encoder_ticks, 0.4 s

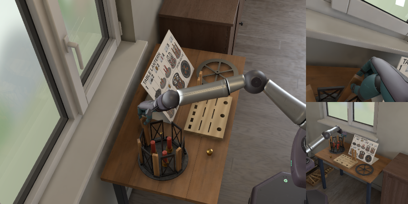R joints 15 67 50 48 -74 46 66, 835 44 192, 15 20 -97, 89 -45 4, 1, tips 16 33 123, 16 55 126, 7 45 63, -10 43 55, -22 42 50. Torso joints 595. Base. Camera 411 1055 1631, 22 -60 -77, -96 -28 -5
2215,2810,2617,2593,1211,2568,2796,1,16,33,123,16,55,126,7,45,63,-10,43,55,-22,42,50,595,0,0,2048

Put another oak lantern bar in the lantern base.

2218,2808,2609,2613,1203,2557,2815,0,16,43,121,18,45,122,7,45,63,-10,43,56,-22,42,51,595,0,0,2048
